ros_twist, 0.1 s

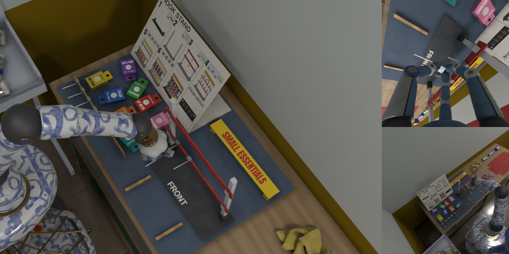R 536 -155 187, 29 0 -96, 96 6 29, 9, tips 0 -19 147, 7 5 146, -8 5 145. Base. Camera 158 -778 1674, 30 38 -87, 84 -54 5

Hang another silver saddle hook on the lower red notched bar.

twist: {linear: {x: 0.102, y: -0.225, z: 0.035}, angular: {x: 0.08, y: -0.34, z: -0.03}}
gripper: {position: 0.000}
thumb: {thumb_x: 0.000, thumb_y: 0.000, thumb_z: 0.000}
index: {index_x: 0.000, index_y: 0.000, index_z: 0.000}
middle: {middle_x: 0.000, middle_y: 0.000, middle_z: 0.000}
cmd_vel: {linear: {x: 0.000, y: 0.000}, angular: {z: 0.00}}
